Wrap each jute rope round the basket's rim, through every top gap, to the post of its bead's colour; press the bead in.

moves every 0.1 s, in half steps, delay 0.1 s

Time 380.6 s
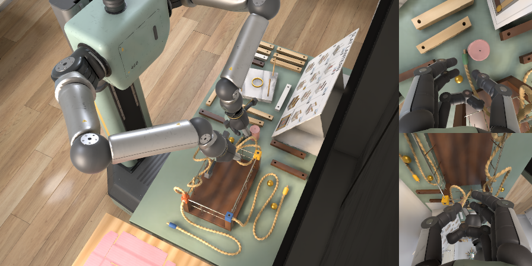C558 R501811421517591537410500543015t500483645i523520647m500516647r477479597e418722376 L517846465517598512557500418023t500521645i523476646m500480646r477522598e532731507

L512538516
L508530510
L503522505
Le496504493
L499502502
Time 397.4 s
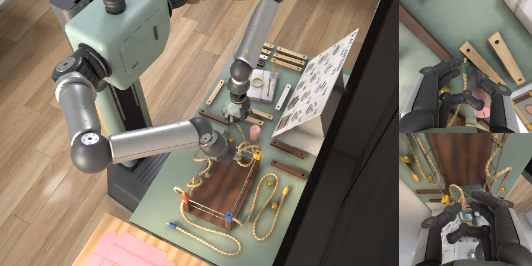C558 R502811421517591537410500543015t500483645i523520647m500516647r477479597e418723376 L513852481499600503596500529020t500519645i523484646m500482647r477522598e542736531

L499506504500496500500
L499516504500492500500
L499520504
L497518503
L497512503
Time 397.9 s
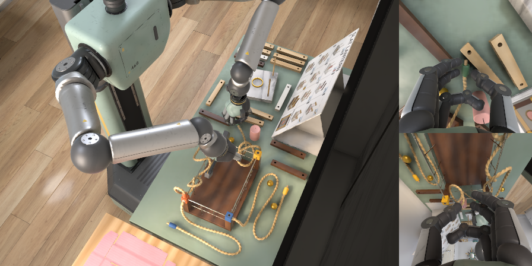C558 R502811421517591537410500543015t500483645i523520647m500516647r477479597e418723376 L513855482499600503595500533020t500519645i523484646m500482647r477522598e542739531

hold
hold
L500498500500498500500
Lm500501500
hold
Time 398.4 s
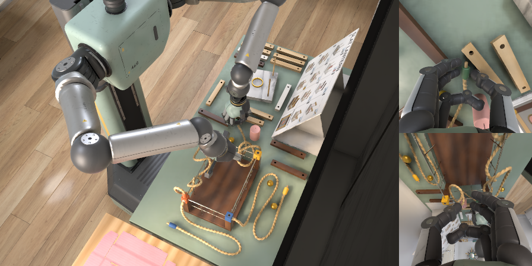C558 R502811421517591537410500543015t500483645i523520647m500516647r477479597e418723376 L513856482499600503594500533020t500519645i523484646m500482647r477522598e542739531

L498498501
Lm500499500
Lm500499500
Lt500497500m500505501
Lm500507499
Lm500508499
Lm500509497
Lt500497500m500509497
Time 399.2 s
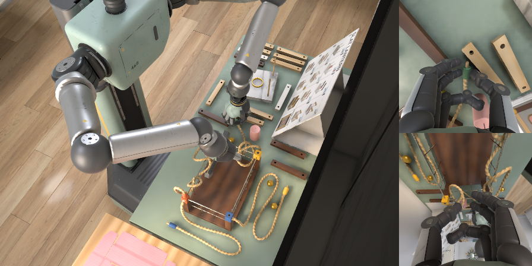C558 R502811421517591537410500543015t500483645i523520647m500516647r477479597e418723376 L513856482499600503594500533013t500518645i523484646m500487647r477522598e542739531

Lt500496500m500509497
Lt500494499
Lt500492498
Lt500491497
Lt500490496
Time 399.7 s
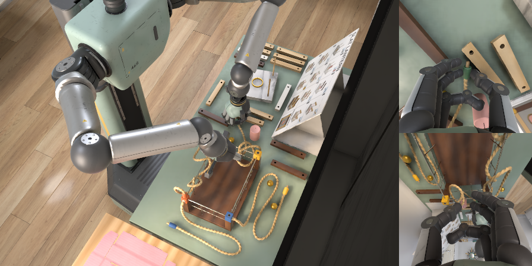C558 R502811421517591537410500543015t500483645i523520647m500516647r477479597e418723376 L513856482499600503594500533011t500517646i523484646m500489646r477522598e542739531

hold
hold
L499490502
L503478503
L505464504
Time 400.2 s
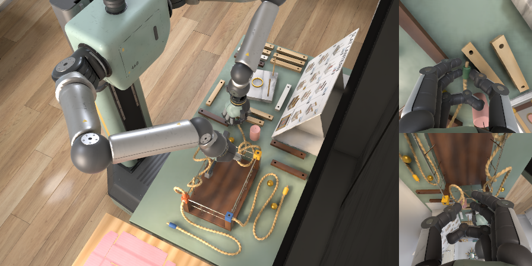C558 R502811421517591537410500543015t500483645i523520647m500516647r477479597e418723376 L513855482499600503594500533011t500516645i523484646m500487647r477522598e542739531

L507452506
L511438507
L511430507
L512428508e495450528
L511432507e493452525
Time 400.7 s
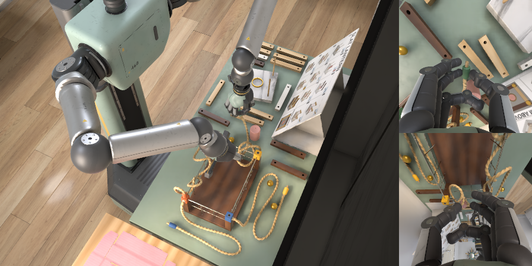C558 R502811421517591537410500543015t500483645i523520647m500516647r477479597e418723376 L516840483499600503594500533011t500516645i523484646m500487647r477522598e542730538

L507456506
hold
hold
hold
hold
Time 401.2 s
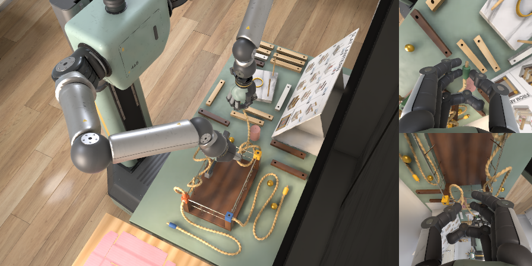C558 R502811421517591537410500543015t500483645i523520647m500516647r477479597e418723376 L518833484499600503594500533011t500516645i523484646m500487647r477522598e541724541

hold
R503524497497500497500 L512502509506524500500
R511552491493502496500 L526504520513546499500
R514564487489502495500 L533506522515556500500
R513562489489500493500 L533506522515556500500
R511562489489500493500 L532506526516556500500e491488471
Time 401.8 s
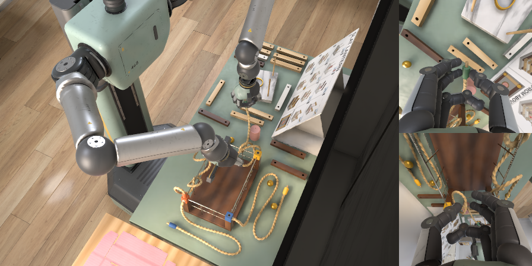C558 R504820419520593532410504543015t500483645i523520647m500516647r477479597e421727376 L523834487501599511600498507011t500516645i523484646m500487647r477522598e541723539

R509558488491500493500 L529504523516552500500e491486471
R506534493495500496500 L517502513509532498500
L505500505
R499498502
L499498502500500500500
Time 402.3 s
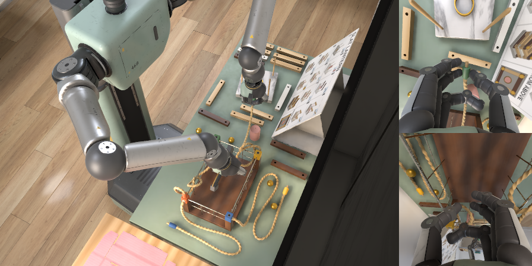C558 R506832417523593527410510543015t500483645i523520647m500516647r477479597e424732376 L529835491506598520596500472011t500516645i523484646m500487647r477522598e539720535

hold
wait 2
L498500501
hold
L496500501
hold
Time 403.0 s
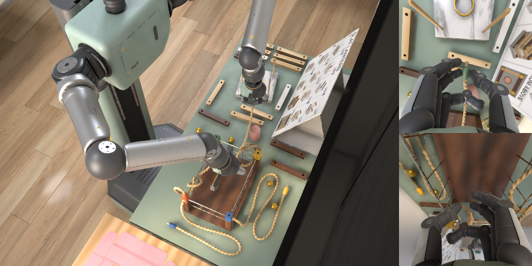C558 R506832417523593527410510543015t500483645i523520647m500516647r477479597e424732376 L529835491506598520596500471011t500516645i523484646m500487647r477522598e539720534

hold
hold
R501520511498500491500 L500498508
R501544519497500482500 L502498515
R500552523497500482500 L503498518
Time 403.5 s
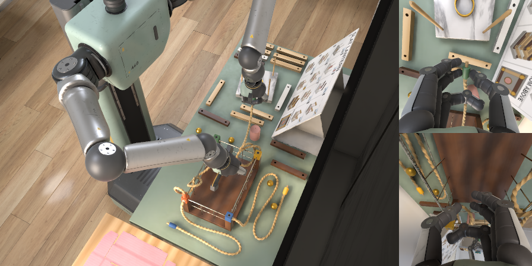C558 R507835418527593526411514542015t500483645i523520647m500516647r477479597e424733375 L529835492506598520596500472011t500516645i523484646m500487647r477522598e539720535

R502546521496500484500 L502498515
R506536522497500487500e510522503 L502498515
R507526521496500491500e510520503 L502498515
R505512514e508512502 L501498511
hold
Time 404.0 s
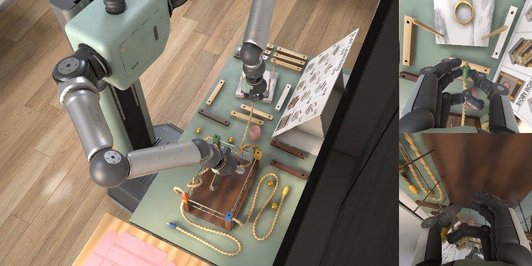C558 R509845423538590523413526542015t500483645i523520647m500516647r477479597e424742375 L530835496506598520596500472011t500516645i523484646m500487647r477522598e540720539

hold
hold
hold
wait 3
R502496509
R506496516
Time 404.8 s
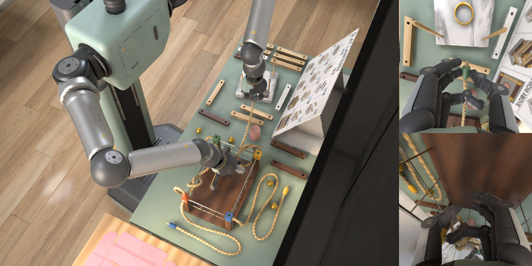C558 R509846424538590523413526542015t500483645i523520647m500516647r477479597e425742375 L530835496506598520596500472011t500516645i523484646m500487647r477522598e540720539

R507496521 L500498506
R507496519 L501498511
R505494518 L502496515
R506494516 L503496518
L503498513
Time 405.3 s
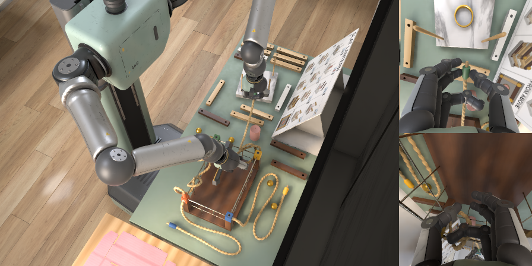C558 R511845428538590523413526542015t500483645i523520647m500516647r477479597e428742376 L531835498506598520596500472011t500516645i523484646m500487647r477522598e540720541

hold
R498500501
hold
hold
L501498513
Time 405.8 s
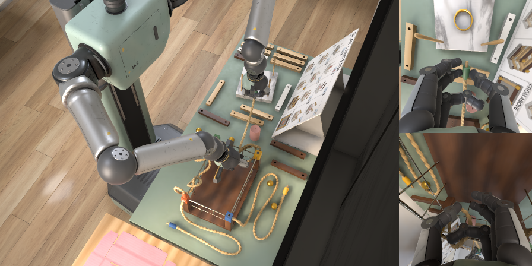C558 R512845429538590523413526542015t500483645i523520647m500516647r477479597e429742377 L531835499506598520596500471011t500516645i523484646m500487647r477522598e540720543

L504498522
L502498517
hold
L498498501
hold
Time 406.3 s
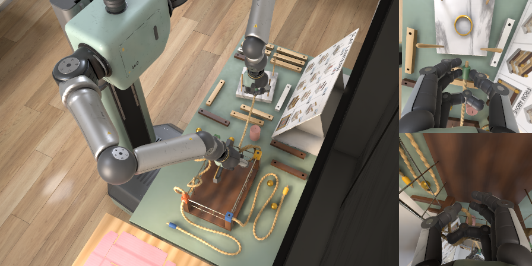C558 R512845429538590523413526542015t500483645i523520647m500516647r477479597e429742377 L532835502506598520596500471011t500516645i523484646m500487647r477522598e540720546

hold
R499498504501500498500 L500498506
R500496506502498499500 L503498513
R502496509502498499500 L502498515
R502496507 L503498513
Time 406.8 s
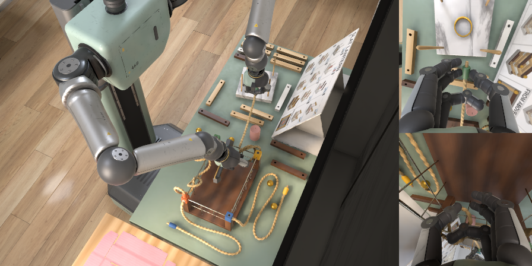C558 R512844430538589525413526541015t500483645i523520647m500516647r477479597e429743377 L532834504506598520596500472011t500516645i523484646m500487647r477522598e540720548

L500498508
R499498502 L499498504
hold
hold
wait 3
L500498508
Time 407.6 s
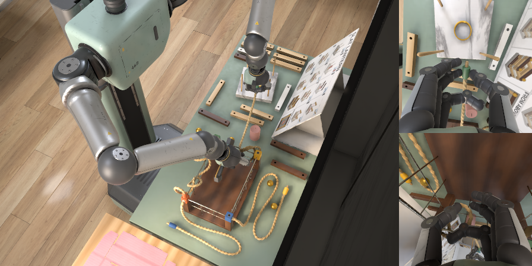C558 R512844431538589525413526541015t500483645i523520647m500516647r477479597e429743377 L533834505506598520596500472011t500516645i523484646m500487647r477522598e540720549

L501498513e500496508
R498498501 L499498510e499496504
Le501498498
hold
hold
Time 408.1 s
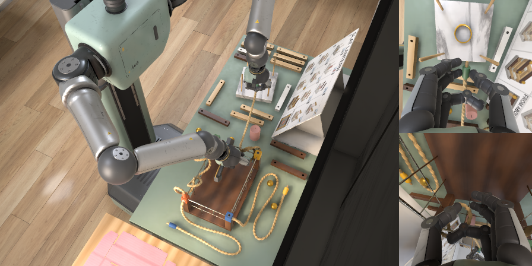C558 R512844431538589525413526541015t500483645i523520647m500516647r477479597e429742377 L533834507506598520596500472011t500516645i523484646m500487647r477522598e540720550

hold
R484488481503500503500 L497500497
R471474461507500506500 L496496491
R461458454508500508500 L494482486504500499500
R453446458508500508500 L493464481507502498500
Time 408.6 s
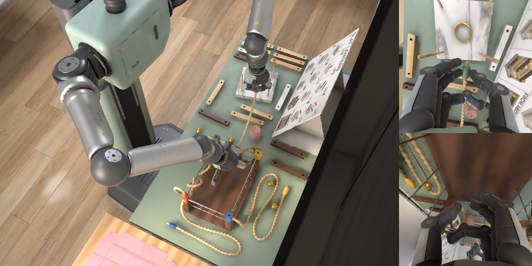C558 R508841425535589527412522542015t500483645i523520647m500516647r477479597e425741375 L533834506506598520596500472011t500516645i523484646m500487647r477522598e540720549

R446430462509500513500e446454485 L492442477512504495500
R439416467512498516500e441450488 L489422472516504494500
R434412467510498515500e440454492 L486416469518504495500e461434429
R429416470510496515500e438458493 L483414462518504497500e446420425
R423426477509494513500 L479414455513504497500e435418428
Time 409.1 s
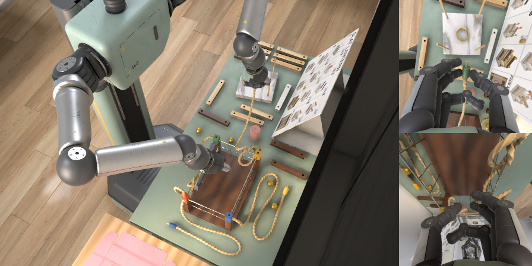C558 R493821416525590536410508543015t500483645i523520647m500516647r477479597e408730371 L531816498511594532595500468011t500516645i523484646m500487647r477522598e535708537

R415436483506492510500 L474414443509502498500e431426435
R405448491502490507500 L469414433e425432442
R404460496501486504500 L462418427498500499500e431446450
R413468499501486502500 L459424416494500500500e442462455
R431478502499490502500 L456436411491500504500e438468454
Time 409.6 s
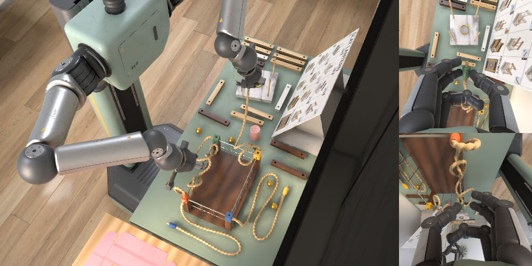C558 R468806412516590541406501535015t500483645i523520647m500516647r477479597e386724370 L522793480513592536594499467011t500516645i523484646m500487647r477522598e516688521

R454486502499492502500 L455450407488500505500e444476456
R472490503 L454460402484500506500e462492458
R489494503 L453476400479502509500e481508464
L450490401476504510500e498520468
L448502401470504510500e519530476
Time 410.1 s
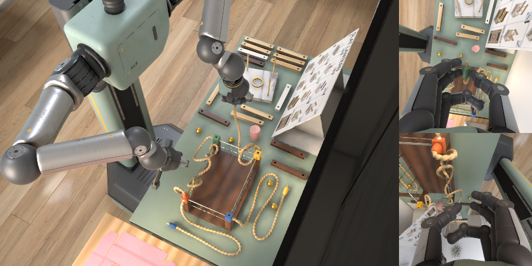C558 R459803412513590542405500530015t500483645i523520647m500516647r477479597e376725370 L508783450507598520594500466011t500516645i523484646m500487647r477522598e503685508

L448514401465506513500
R500498506 L451528408461508514500
R505496514 L458542420458508516500
R522486541 L478562465458506517500
R541476569 L499580510458506517500
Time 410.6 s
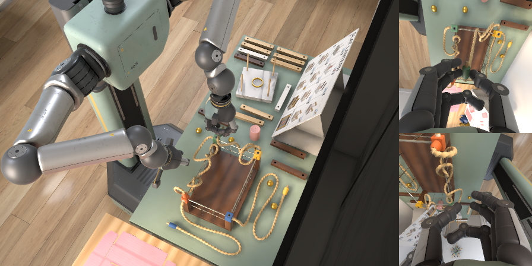C558 R460803413513590542405500530015t500483645i523520647m500516647r477479597e377724370 L496790427496599490592500460011t500516645i523484646m500487647r477522598e512694506

R551470587 L509590534458504517500e599580585
R548470584 L509586536462504519500e582580581
R527482551 L502552523476502512500e548556551
L497518510491500504500
R494498498
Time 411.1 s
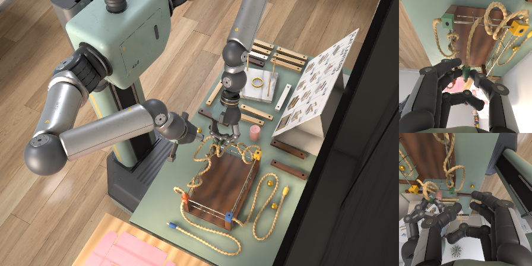C558 R471797431513590541405500530015t500483645i523520647m500516647r477479597e392718372 L498809432482591462590500457011t500516645i523484646m500487647r477522598e533712524

hold
hold
hold
R503498505 L503500505
R503498505 L505500505
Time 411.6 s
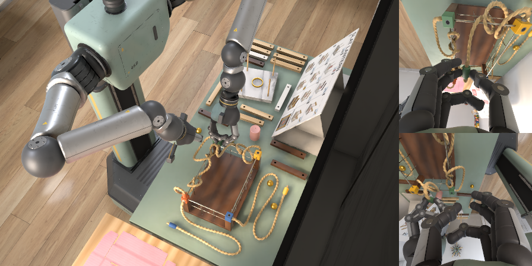C558 R470797430513590542405500530015t500483645i523520647m500516647r477479597e391718372 L497809432482591463590500457011t500516645i523484646m500487647r477522598e534712524

hold
L501498504
hold
hold
R532506482502506499500
R563514459507514498500
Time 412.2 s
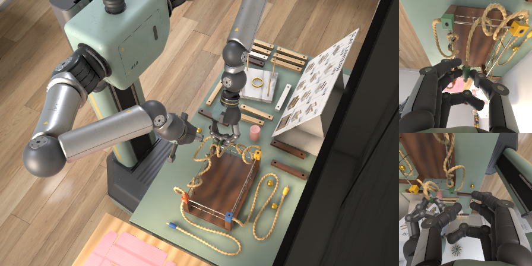C558 R471797430513590542405500530015t500483645i523520647m500516647r477479597e392718372 L498809433482591463590500457011t500516645i523484646m500487647r477522598e534712525

R576520448509518498500e535512499
R573520454507518498500
R562522480503512497500
R548524507
R533522524501502498500
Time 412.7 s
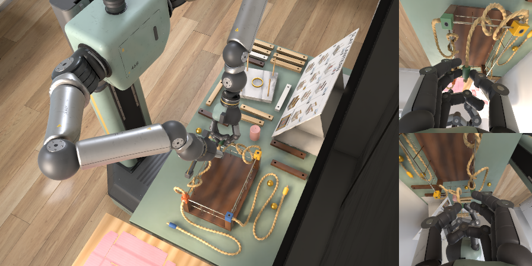C558 R489802420520587545409499542015t500483645i523520647m500516647r477479597e401721371 L498809432482591463590500457011t500516645i523484646m500487647r477522598e534712525

R519518528
R507510519
hold
hold
hold
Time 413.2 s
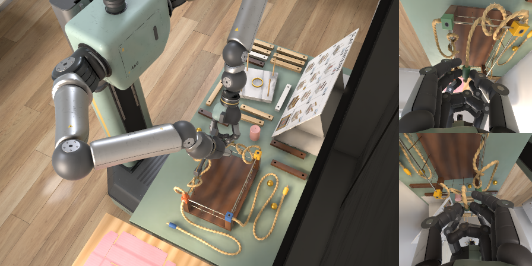C558 R494807424521587545410499543015t500483645i523520647m500516647r477479597e407724372 L498809433482591463590500457011t500516645i523484646m500487647r477522598e534712525

hold
hold
R498498501
hold
R498498501
R498498501
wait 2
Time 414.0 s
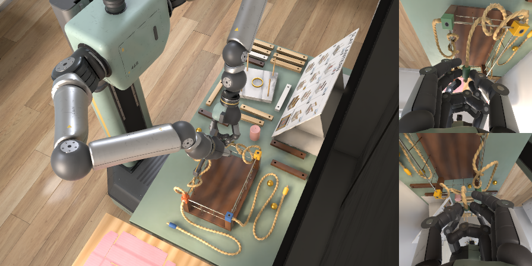C558 R494807424521587545410500543015t500483645i523520647m500516647r477479597e407724372 L498809433482591463590500457011t500516645i523484646m500487647r477522598e534712525

Rt500507500i500484496m500488497
hold
Ri500485496
Ri500491497
hold
hold
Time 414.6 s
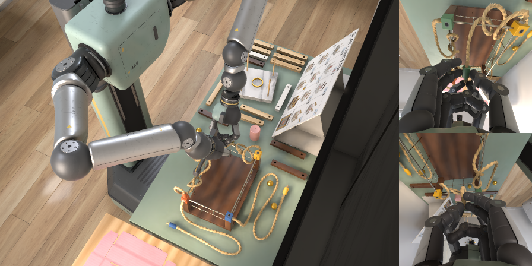C558 R494807424521587545410500543000t500489645i523503642m500506645r477479597e407724372 L498809433482591463590500457011t500516645i523484646m500487647r477522598e534712525

hold
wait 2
Rt500495500i500516505m500510502
hold
Ri500516504
hold
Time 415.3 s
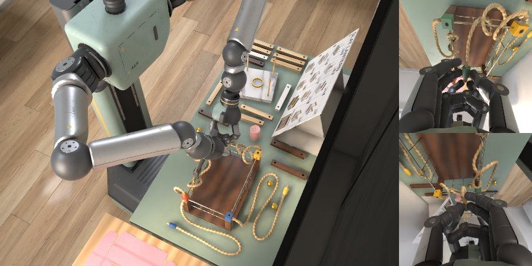C558 R494807424521587545410500543008t500487645i523511645m500512646r477479597e407724372 L498809433482591463590500457011t500516645i523484646m500487647r477522598e534712525

hold
hold
hold
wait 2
R498494506498504501500
R500490508496506501500
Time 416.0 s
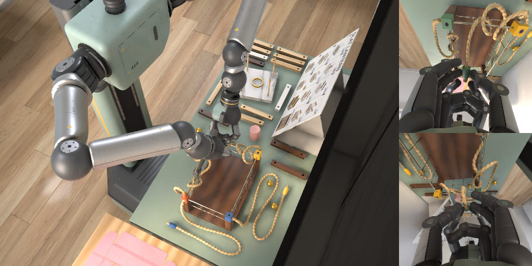C558 R494807424521587545410500544014t500484645i523519647m500516647r477479597e407723372 L498809433482591463590500457011t500516645i523484646m500487647r477522598e534712525

hold
hold
R498498501
hold
Rt500506500i500490500m500492500
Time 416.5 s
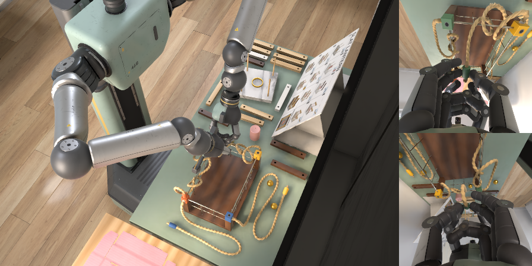C558 R494805424522588543411500546014t500484645i523519647m500516647r477479597e407723372 L498809433482591463590500457011t500516645i523484646m500487647r477522598e534712525

Ri500484496m500488498
Ri500484495m500489497
Ri500489496
Ri500494498
hold
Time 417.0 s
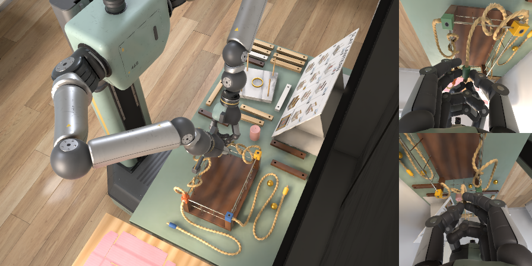C558 R494805424522588543411500546000t500489645i523502642m500505645r477479597e407723372 L498809433482591463590500457011t500516645i523484646m500487647r477522598e534712525

hold
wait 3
Rt500494499i500515504m500511502
hold
Rt500495500i500515504
Ri500510502
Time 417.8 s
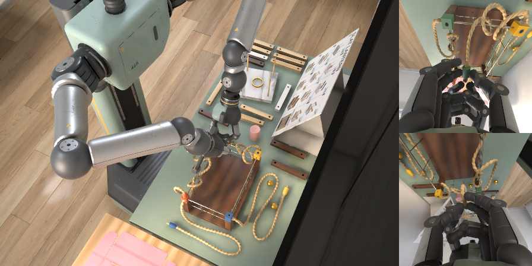C558 R494805424522587543411500546011t500485645i523512645m500514646r477479597e407723372 L498809433482591463590500457011t500516645i523484646m500487647r477522598e534712525

hold
hold
hold
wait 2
R499502504502502499500
R497504503507504498500
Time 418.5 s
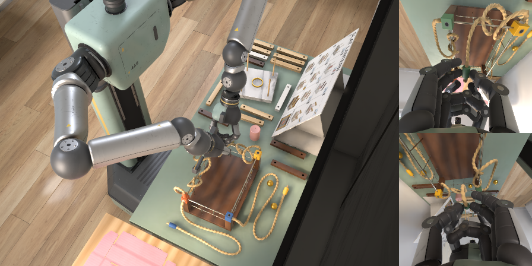C558 R494805424522587543411500546015t500484645i523519647m500516647r477479597e407723372 L498809433482591463590500457011t500516645i523484646m500487647r477522598e534712525

R497502503505502497500
hold
hold
hold
Rt500506500i500484496m500488498
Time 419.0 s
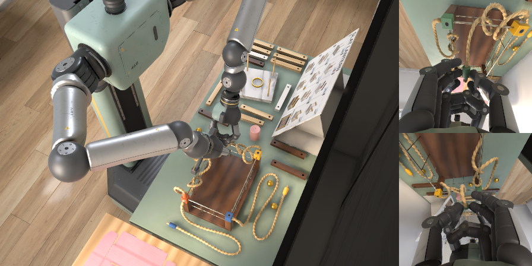C558 R494806425524586545412500547015t500484645i523519647m500516647r477479597e405725371 L498809432482591463590500457011t500516645i523484646m500487647r477522598e534712525

hold
Ri500485496
Ri500491498
R499498502i500495498
hold
